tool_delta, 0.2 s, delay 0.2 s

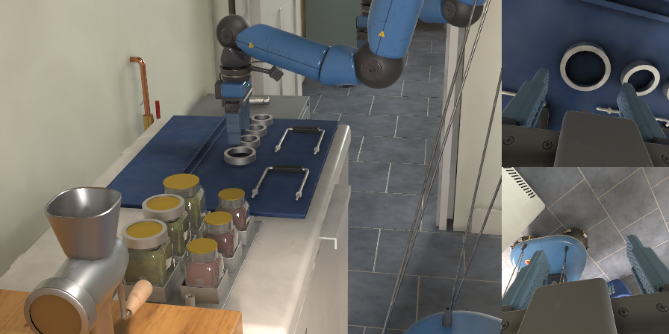R 319 592 2131, 0 100 0, 62 0 79, 94. L -54 600 1597, 0 100 0, 20 0 98, 84. Base. Camera 677, -2 40 92, 100 5 0

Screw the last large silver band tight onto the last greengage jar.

R500500500 L501500528500500500500 B500500500
